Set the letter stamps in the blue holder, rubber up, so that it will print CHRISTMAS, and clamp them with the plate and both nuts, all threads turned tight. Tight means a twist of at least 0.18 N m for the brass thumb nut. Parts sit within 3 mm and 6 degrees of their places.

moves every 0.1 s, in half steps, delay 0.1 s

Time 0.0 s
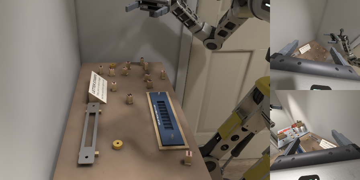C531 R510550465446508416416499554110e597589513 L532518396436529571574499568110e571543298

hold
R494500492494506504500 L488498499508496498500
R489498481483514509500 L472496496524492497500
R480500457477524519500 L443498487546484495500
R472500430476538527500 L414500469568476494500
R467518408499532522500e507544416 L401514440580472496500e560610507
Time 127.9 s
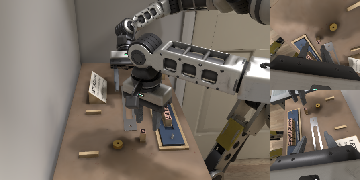C531 R501601414506571430400500491060e544549506 L515601372499600499429500570040e576547333

L494502498466558540500e512498467
L492502502469558544500
L492500506475556547500
L492498508481556549500
L493496510487552545500
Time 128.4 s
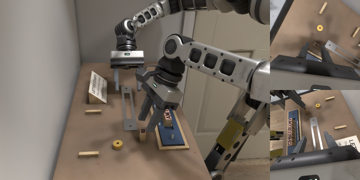C531 R501601414506571430400500491060e544549506 L513602372457589487470500596040e580546322

L495496510492542538500
L498498508497526524500
L500500504499512510500
hold
hold
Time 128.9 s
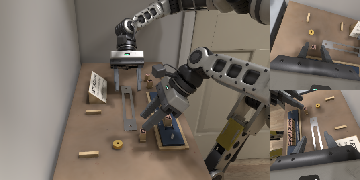C531 R501601414506571430400500491060e544549506 L513601374439579495492500600040e584547316

L498512500
L498526500
L498540500
L500546498500502500500
L500536498
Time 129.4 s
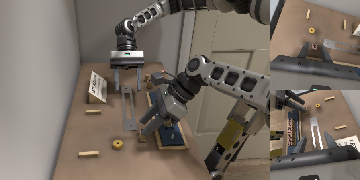C531 R501601414506571430400500491060e544549506 L512609374439579495493500600040e584551317

L500522498
L500510500
L500506500500500500474
hold
hold
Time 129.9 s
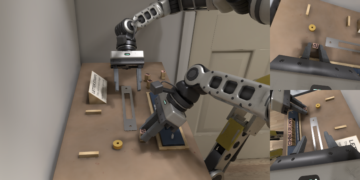C531 R501601414506571430400500491060e544549506 L512612374439579496493500600017e585553317

hold
L500496500
L500480500500500500497
L500460500
L502438502500506500500
L506426504500518500500
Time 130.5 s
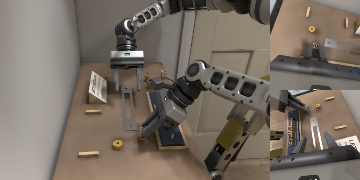C531 R501601414506571430400500491060e544549506 L512606374439579496493500600017e584549315

L513444511500540500500e516456461
L523472515500562500500e527464453
L529492518500574500500e531476456
L531500520500576498500e528476462
L531500520500574500500
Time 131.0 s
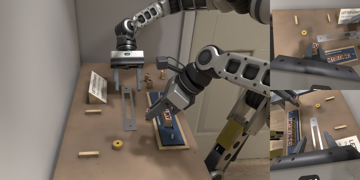C531 R501601414506571430400500491060e544549506 L518596377444579525541500591017e591540305

L531500516500572500500e513474483
L531500514500572500500
L531500514500570500500
L535506516500570500500
L537514514500572500500
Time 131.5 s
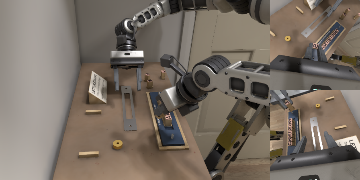C531 R501601414506571430400500491060e544548506 L527597382474579556591500542017e593540302

L532518510502564500500
L522516505502542500500
L512512505500522500500
L504506502
hold
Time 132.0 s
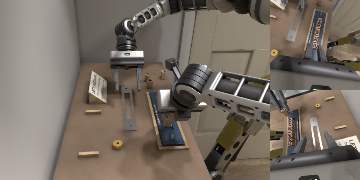C531 R501601414506571430400500491060e544548506 L532600383495579562600500509017e591546305

hold
L500504502
L500512504
L500526502
L500536500
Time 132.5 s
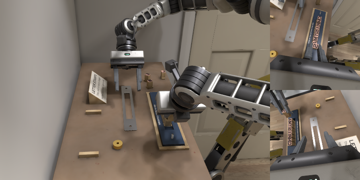C531 R501601414506571430400500491060e544548506 L532604384495579562600500509017e591548306

L500536500
L500530502
L500524500
L500516500
L500508500
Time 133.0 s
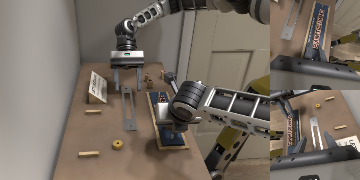C531 R501601414506571430400500491060e544548506 L532610384495579562600500509017e591552307

L500504500
hold
hold
hold
R500512500
R500528498
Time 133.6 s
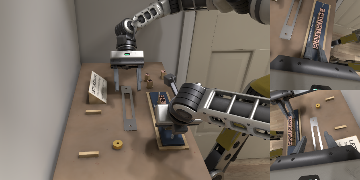C531 R501601414506571430400500491060e544549506 L532611384495579562600500509017e591552308

R500544498
R500552500
R502548500
R502538500
R500524498
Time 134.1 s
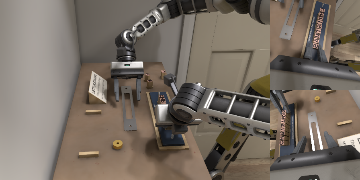C531 R501613414506571430400500491060e544554504 L532611384495579562600500509017e591552308

R498512500500500500470 L500500500500500500511
hold
hold
hold
hold
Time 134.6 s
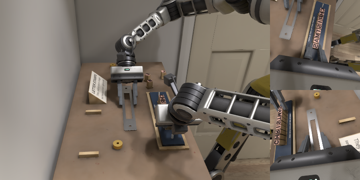C531 R501615414506571430400500491037e544555504 L532611384495579562600500509017e591552308

R502502500500500500493
hold
hold
R500498500 L500498500
R500482500 L500484500
R500460500 L500466500
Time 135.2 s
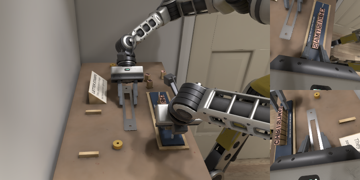C531 R501615414507571430400500491037e544554504 L532610384495579562600500509028e591551307

R500436500 L498448498
R500428498 L494434492500500502518
R508446494 L483424475
R523472487 L472422456
R554490473 L461420444
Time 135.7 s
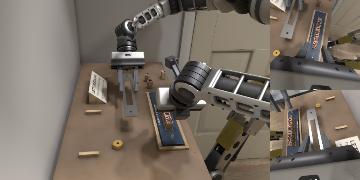C531 R503600413506571430400500491037e544548507 L529594380494579561600501509046e591543304

R582498459 L459416438
R597504451 L458414436
R597508451 L457416438
R582512459 L459422442
R560514471 L465430448
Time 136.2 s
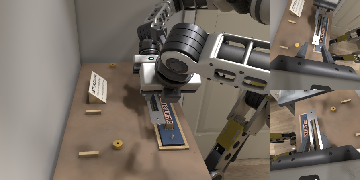C531 R525601402506571430400500491037e545549507 L518571363494579562600500509046e589532306

R531510484e494506494 L476452465
L487478481
R500500500 L496494494
hold
hold
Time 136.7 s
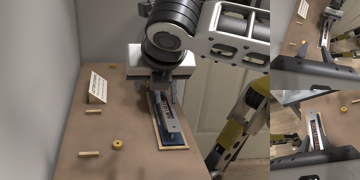C531 R531602399506571430400500491037e544550506 L514562357494579562600500509046e587529308

hold
R498502498504500500500
R498504496508500500500 L500500500
R498504496508500500500
R498504496506500500500
